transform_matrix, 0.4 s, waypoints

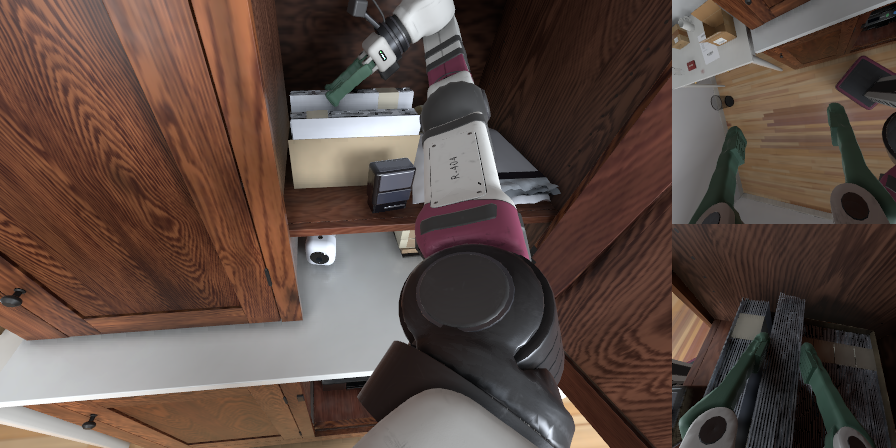R 480 -500 477, 51 57 -65, 69 -72 -10, 36. L 250 286 572, 43 1 -90, -62 -73 -30, 100. Camera 104 -63 682, 46 -54 -70, -76 -65 0
right matrix: 0.518 0.689 0.507 0.480 0.396 -0.719 0.572 -0.500 0.758 -0.095 -0.645 0.477; gripper: 0.036
left matrix: 0.657 -0.615 0.435 0.250 -0.687 -0.727 0.009 0.286 0.310 -0.305 -0.900 0.572; gripper: 0.100

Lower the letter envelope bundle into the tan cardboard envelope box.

right matrix: 0.520 0.688 0.506 0.480 0.396 -0.720 0.570 -0.500 0.757 -0.096 -0.647 0.478; gripper: 0.023
left matrix: 0.657 -0.615 0.435 0.250 -0.687 -0.727 0.009 0.287 0.311 -0.305 -0.900 0.572
